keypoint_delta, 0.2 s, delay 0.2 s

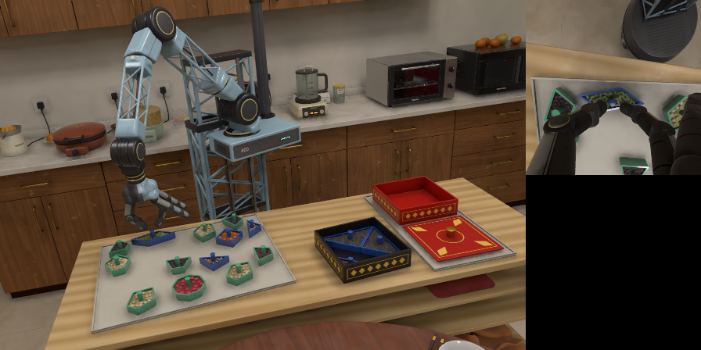R -445 699 1312, 2 99 16, 96 -6 27, 20, tips 0 -23 176, 30 122 159, 0 21 178, -30 125 157. Base. Camera 782, -3 39 92, 100 9 0

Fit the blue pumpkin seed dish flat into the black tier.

R501520501498500499498501499t500500500i500504496m500499500r500500500 B500500500
